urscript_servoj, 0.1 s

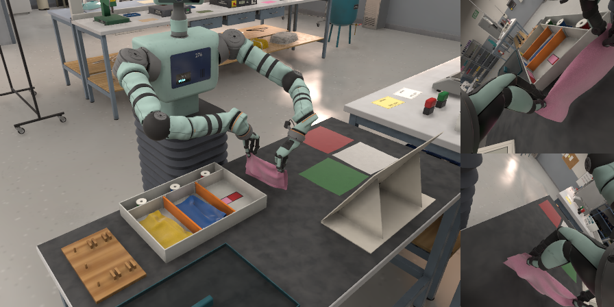R joints 67 29 -79 101 88 -53 3, 354 74 103, 1 0 -100, -7 100 0, 0, tips 13 30 105, 16 41 105, 4 41 105. L joints 57 38 -56 76 112 -71 -31, 509 82 103, 0 0 -100, -6 100 0, 0, tips 14 -37 104, 21 -45 106, 3 -44 104. Torso joints 316. Base. Camera 1305 -835 856, -66 56 -50, 65 76 0
servoj([1.1714, 0.5046, -1.3760, 1.7578, 1.5280, -0.9304, 0.0461]) # right
rq_move(255) # right
set_thumb([0.013, 0.030, 0.105]) # right
set_index([0.016, 0.041, 0.105]) # right
set_middle([0.004, 0.041, 0.105]) # right
servoj([0.9953, 0.6572, -0.9766, 1.3338, 1.9545, -1.2328, -0.5420]) # left
rq_move(255) # left
set_thumb([0.014, -0.037, 0.104]) # left
set_index([0.021, -0.045, 0.106]) # left
set_middle([0.003, -0.044, 0.104]) # left
set_torso([0.316])
set_base([0.000, 0.000, 0.0000])

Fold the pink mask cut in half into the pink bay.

servoj([1.1695, 0.5412, -1.3738, 1.8109, 1.4992, -0.9348, 0.1042]) # right
set_thumb([0.015, 0.052, 0.096]) # right
set_index([0.016, 0.027, 0.099]) # right
set_middle([0.004, 0.034, 0.101]) # right
servoj([1.0151, 0.6372, -0.9858, 1.3400, 1.9515, -1.2397, -0.5192]) # left
set_thumb([0.015, -0.054, 0.096]) # left
set_index([0.016, -0.029, 0.099]) # left
set_middle([0.004, -0.042, 0.103]) # left
